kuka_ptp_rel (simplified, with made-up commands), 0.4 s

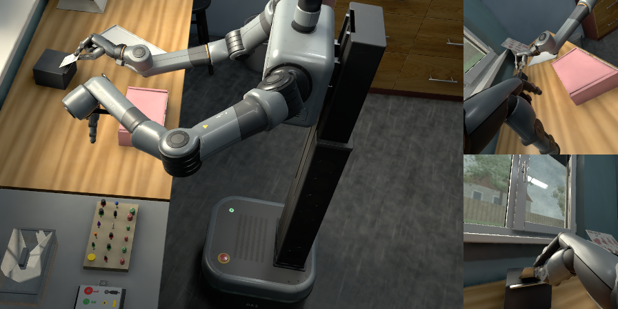R joints 24 21 -25 61 -79 -27 146, 762 -199 883, 81 22 -55, 57 -54 62, 0, tips 17 39 123, 24 51 125, 6 44 68, -13 41 60. L joints 61 59 -65 92 106 -51 -40, 610 132 903, 1 -4 -100, -27 96 -4, 71, tips 17 13 122, 29 -105 124, 6 -44 75, -13 -40 66. Torso joints 657. Base. Camera 177 1238 2095, 0 -67 -74, -99 -13 11

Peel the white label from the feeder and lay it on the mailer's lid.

R: PTP_REL {A1 -5.92, A2 -0.59, A3 2.58, A4 13.24, A5 11.22, A6 -1.36, A7 -16.79}
L: PTP_REL {A1 0.02, A2 -0.10, A3 -0.01, A4 -0.16, A5 0.02, A6 -0.04, A7 -0.05}
L: GRIP(70.7)
